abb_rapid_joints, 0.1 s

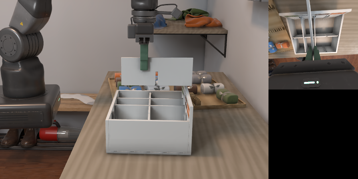R joints 28 31 83 0 66 -23, 461 -283 202, 0 1 -100, -9 -100 -1, 4. Torso joints 425. Base. Camera 363 -1267 419, 7 96 -28, 100 -7 0
MoveAbsJ [27.7,31.0,83.3,0.4,65.9,-22.7], vmax, fine, tool0;
g_MoveTo 4.4;
Set_torso [425.5];
Set_base [0.0,0.0,0.0];

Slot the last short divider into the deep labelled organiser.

MoveAbsJ [32.9,32.1,81.9,0.0,65.7,-26.2], vmax, fine, tool0;
g_MoveTo 0.4;
